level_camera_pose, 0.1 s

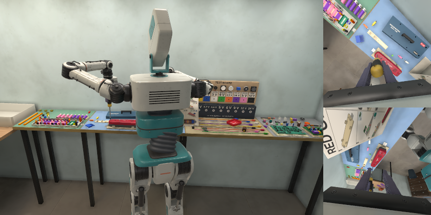R -104 470 1465, -66 73 -16, 24 0 -97, 44. L -374 489 1426, 0 100 0, 67 0 75, 35. Base. Camera 712, 1 35 94, 100 -2 0
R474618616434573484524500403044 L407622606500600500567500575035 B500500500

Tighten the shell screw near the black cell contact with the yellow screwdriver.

R474617616434573484524500403044 L406624606500600500589500545001
